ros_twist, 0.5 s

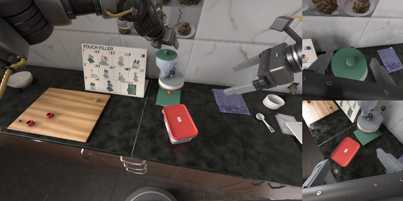R 428 -261 368, 41 49 -77, 83 -55 9, 110. L 683 -79 363, 65 -41 -64, -52 -85 2, 88. Base. Camera 129 -2 611, 66 -1 -75, -1 -100 0

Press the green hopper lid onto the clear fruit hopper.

right_twist: {linear: {x: 0.000, y: 0.000, z: 0.000}, angular: {x: 0.00, y: 0.00, z: 0.00}}
right_gripper: {position: 0.110}
left_twist: {linear: {x: -0.089, y: 0.055, z: 0.086}, angular: {x: 0.00, y: 0.00, z: 0.00}}
left_gripper: {position: 0.110}
cmd_vel: {linear: {x: 0.000, y: 0.000}, angular: {z: 0.000}}
